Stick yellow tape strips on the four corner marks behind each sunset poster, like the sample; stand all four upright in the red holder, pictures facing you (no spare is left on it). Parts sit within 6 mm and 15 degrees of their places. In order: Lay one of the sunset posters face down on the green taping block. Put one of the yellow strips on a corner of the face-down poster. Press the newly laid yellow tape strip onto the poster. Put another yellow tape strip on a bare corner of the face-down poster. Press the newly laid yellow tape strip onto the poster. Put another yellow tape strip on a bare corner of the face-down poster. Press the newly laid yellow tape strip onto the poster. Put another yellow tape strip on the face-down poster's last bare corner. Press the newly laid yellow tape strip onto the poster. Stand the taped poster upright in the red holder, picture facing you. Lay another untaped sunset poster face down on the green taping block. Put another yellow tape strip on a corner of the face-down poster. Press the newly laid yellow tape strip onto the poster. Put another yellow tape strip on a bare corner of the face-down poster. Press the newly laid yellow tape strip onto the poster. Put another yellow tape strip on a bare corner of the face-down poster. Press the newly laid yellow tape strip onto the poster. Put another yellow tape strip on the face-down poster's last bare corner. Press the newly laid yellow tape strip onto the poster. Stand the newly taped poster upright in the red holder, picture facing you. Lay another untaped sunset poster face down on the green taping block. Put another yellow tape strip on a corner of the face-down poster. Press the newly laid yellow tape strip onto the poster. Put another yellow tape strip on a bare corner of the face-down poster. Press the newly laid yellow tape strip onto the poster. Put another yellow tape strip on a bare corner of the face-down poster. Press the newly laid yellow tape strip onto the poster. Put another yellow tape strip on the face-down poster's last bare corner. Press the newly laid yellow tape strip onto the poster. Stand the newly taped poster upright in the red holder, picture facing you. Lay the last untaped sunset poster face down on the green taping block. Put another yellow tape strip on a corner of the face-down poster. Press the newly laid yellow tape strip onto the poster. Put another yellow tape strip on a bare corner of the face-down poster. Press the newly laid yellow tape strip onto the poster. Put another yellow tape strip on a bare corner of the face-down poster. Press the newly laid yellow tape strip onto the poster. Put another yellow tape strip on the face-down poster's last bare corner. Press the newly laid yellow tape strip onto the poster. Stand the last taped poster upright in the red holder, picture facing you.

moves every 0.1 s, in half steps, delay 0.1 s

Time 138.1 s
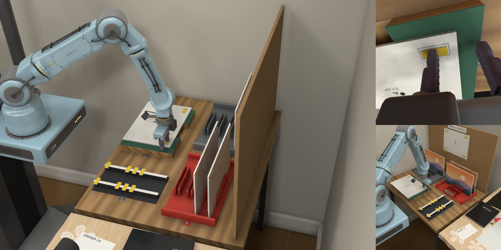C536 R464782608500600500470500405044e428658608

R500518500
hold
hold
R497494495
R487472487
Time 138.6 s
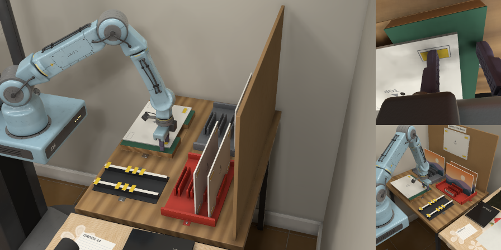C536 R464783608500600500470500405044e428658608

R461470461
R435484437
R422496424
R420498425
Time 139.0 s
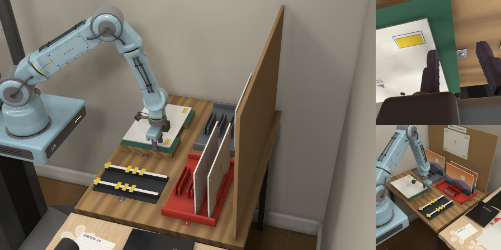C536 R454778598500600500470500405044e424650598

R422498424
R423500426
R436500439
R454500456
